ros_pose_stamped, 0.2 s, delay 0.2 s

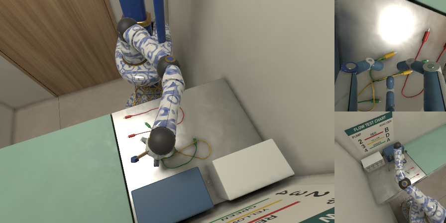R 612 142 55, -14 -17 -98, -99 0 14, 33, tips 0 -25 132, 21 12 132, -21 12 132. Base. Camera 761 218 731, -43 -4 -90, 0 100 -4
pose: {position: {x: 0.6121, y: 0.1416, z: 0.0553}, orientation: {x: 0.708, y: -0.698, z: 0.011, w: 0.109}}
gripper: {position: 0.0326}
thumb: {thumb_x: 0.0000, thumb_y: -0.0246, thumb_z: 0.1323}
index: {index_x: 0.0211, index_y: 0.0119, index_z: 0.1320}
middle: {middle_x: -0.0208, middle_y: 0.0120, middle_z: 0.1321}
base: {forward: 0.0000, left: 0.0000, turn_left: 0.000}

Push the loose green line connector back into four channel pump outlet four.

pose: {position: {x: 0.6053, y: 0.1566, z: 0.0636}, orientation: {x: 0.863, y: -0.493, z: 0.037, w: 0.108}}
gripper: {position: 0.0316}
thumb: {thumb_x: 0.0000, thumb_y: -0.0244, thumb_z: 0.1329}
index: {index_x: 0.0209, index_y: 0.0124, index_z: 0.1328}
middle: {middle_x: -0.0209, middle_y: 0.0123, middle_z: 0.1328}
